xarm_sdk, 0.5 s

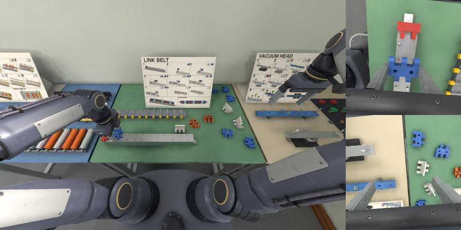R 381 -474 234, 0 0 -100, 0 100 0, 110. L 306 266 98, -1 -1 -100, 100 1 -1, 55. Base. Head 0 53. Camera 45 0 591, 60 0 -80, 0 -100 0
right.set_servo_cartesian([381.3, -473.6, 233.9, 179.9, -0.1, 180.0])
right.set_gripper_position(850)
left.set_servo_cartesian([306.5, 265.5, 97.8, -179.5, 0.3, 90.3])
left.set_gripper_position(423)
base.move(0.0, 0.0, 0.0)
head.move(0.0, 53.0)

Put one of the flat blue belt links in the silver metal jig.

right.set_servo_cartesian([381.4, -473.5, 233.8, 180.0, -0.1, 180.0])
left.set_servo_cartesian([308.0, 308.2, 84.7, -179.6, -0.2, 90.0])
left.set_gripper_position(336)
base.move(0.1, 0.0, 0.0)
head.move(0.2, 52.9)
